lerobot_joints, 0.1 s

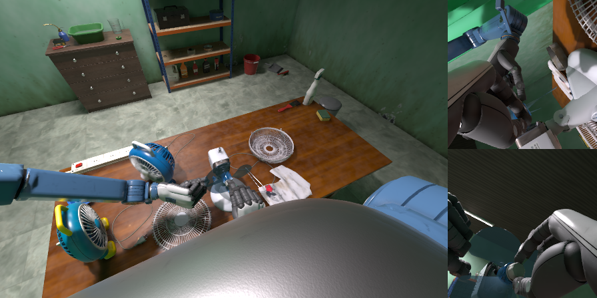R joints -27 25 -31 103 42 74 -31, 451 -214 229, 100 -3 0, -1 -18 98, 10, tips 13 45 176, 28 89 178, 9 63 98, -14 59 88, -31 57 79. L joints 83 23 -138 99 -137 -39 110, 525 -127 216, 38 -91 -18, 92 37 8, 0, tips 12 -65 172, 24 -71 178, 9 -64 89, -14 -61 79, -31 -59 72. Torso joints 566. Camera 126 -33 915, 58 -27 -77, -42 -91 0
{"right_j1.pos": -27.5, "right_j2.pos": 24.7, "right_j3.pos": -31.4, "right_j4.pos": 102.8, "right_j5.pos": 42.0, "right_j6.pos": 74.3, "right_j7.pos": -31.3, "right_grip.pos": 7, "right_thumb_x.pos": 13.3, "right_thumb_y.pos": 45.0, "right_thumb_z.pos": 176.3, "right_index_x.pos": 28.5, "right_index_y.pos": 89.0, "right_index_z.pos": 178.0, "right_middle_x.pos": 9.4, "right_middle_y.pos": 63.0, "right_middle_z.pos": 97.9, "right_ring_x.pos": -13.9, "right_ring_y.pos": 58.8, "right_ring_z.pos": 88.4, "right_little_x.pos": -30.6, "right_little_y.pos": 57.3, "right_little_z.pos": 79.2, "left_j1.pos": 82.7, "left_j2.pos": 23.2, "left_j3.pos": -138.1, "left_j4.pos": 99.2, "left_j5.pos": -136.9, "left_j6.pos": -39.3, "left_j7.pos": 109.7, "left_grip.pos": 0, "left_thumb_x.pos": 12.3, "left_thumb_y.pos": -64.6, "left_thumb_z.pos": 172.2, "left_index_x.pos": 24.4, "left_index_y.pos": -70.5, "left_index_z.pos": 177.5, "left_middle_x.pos": 9.2, "left_middle_y.pos": -64.1, "left_middle_z.pos": 88.9, "left_ring_x.pos": -14.2, "left_ring_y.pos": -61.2, "left_ring_z.pos": 79.5, "left_little_x.pos": -31.2, "left_little_y.pos": -59.2, "left_little_z.pos": 72.3, "t1.pos": 566.3}

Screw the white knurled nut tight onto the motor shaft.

{"right_j1.pos": -27.5, "right_j2.pos": 24.7, "right_j3.pos": -31.4, "right_j4.pos": 102.8, "right_j5.pos": 42.1, "right_j6.pos": 74.3, "right_j7.pos": -31.3, "right_grip.pos": 0, "right_thumb_x.pos": 24.3, "right_thumb_y.pos": 56.1, "right_thumb_z.pos": 173.3, "right_index_x.pos": 23.5, "right_index_y.pos": 78.4, "right_index_z.pos": 175.0, "right_middle_x.pos": 9.4, "right_middle_y.pos": 63.0, "right_middle_z.pos": 98.4, "right_ring_x.pos": -13.9, "right_ring_y.pos": 58.8, "right_ring_z.pos": 88.7, "right_little_x.pos": -30.2, "right_little_y.pos": 57.3, "right_little_z.pos": 79.2, "left_j1.pos": 82.7, "left_j2.pos": 23.2, "left_j3.pos": -138.1, "left_j4.pos": 99.3, "left_j5.pos": -136.9, "left_j6.pos": -39.3, "left_j7.pos": 109.6, "left_grip.pos": 0, "left_thumb_x.pos": 26.0, "left_thumb_y.pos": -96.8, "left_thumb_z.pos": 156.8, "left_index_x.pos": 32.2, "left_index_y.pos": -32.5, "left_index_z.pos": 156.0, "left_middle_x.pos": 9.2, "left_middle_y.pos": -64.1, "left_middle_z.pos": 88.8, "left_ring_x.pos": -14.9, "left_ring_y.pos": -60.9, "left_ring_z.pos": 79.6, "left_little_x.pos": -30.5, "left_little_y.pos": -59.2, "left_little_z.pos": 72.3, "t1.pos": 566.3}
